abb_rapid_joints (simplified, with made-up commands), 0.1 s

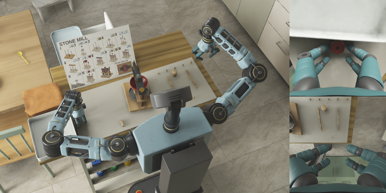R joints 124 72 -94 103 -73 115 -57, 408 -357 298, 0 0 -100, 1 -100 0, 34, tips 19 -25 109, 19 25 110, -19 25 109, -19 -26 110. L joints 99 70 -113 104 -91 75 37, 451 344 30, 0 0 -100, 100 6 0, 44, tips 18 30 131, 19 -30 131, -19 -30 131, -19 30 131. Torso joints 714. Base. Camera -532 362 1649, 51 -21 -83, -37 -93 1
T_ROB_R: MoveAbsJ [123.6,71.9,-93.7,102.5,-72.8,114.8,-56.5], v10, fine, tool0;
T_ROB_R: g_MoveTo 34.3;
T_ROB_R: Set_thumb [18.7,-25.2,109.4];
T_ROB_R: Set_index [18.6,25.3,109.6];
T_ROB_R: Set_middle [-18.6,25.0,109.3];
T_ROB_R: Set_ring [-18.6,-25.6,109.9];
T_ROB_L: MoveAbsJ [98.7,69.9,-112.7,104.2,-90.5,75.2,37.4], v10, fine, tool0;
T_ROB_L: g_MoveTo 43.9;
T_ROB_L: Set_thumb [18.4,30.0,131.3];
T_ROB_L: Set_index [18.6,-30.1,131.2];
T_ROB_L: Set_middle [-18.6,-30.1,130.9];
T_ROB_L: Set_ring [-18.6,29.9,131.0];
Set_torso [714.4];
Set_base [0.0,0.0,0.0];

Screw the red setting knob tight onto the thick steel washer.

T_ROB_R: Set_thumb [18.7,-26.6,109.8];
T_ROB_R: Set_index [18.6,25.2,109.5];
T_ROB_R: Set_middle [-18.6,24.7,108.9];
T_ROB_R: Set_ring [-18.6,-25.8,110.0];
T_ROB_L: MoveAbsJ [100.1,69.6,-114.9,104.2,-90.3,74.1,37.5], v100, fine, tool0;
T_ROB_L: g_MoveTo 44.1;
T_ROB_L: Set_index [18.6,-30.3,131.2];
T_ROB_L: Set_middle [-18.6,-30.2,130.9];
T_ROB_L: Set_ring [-18.6,30.0,130.9];
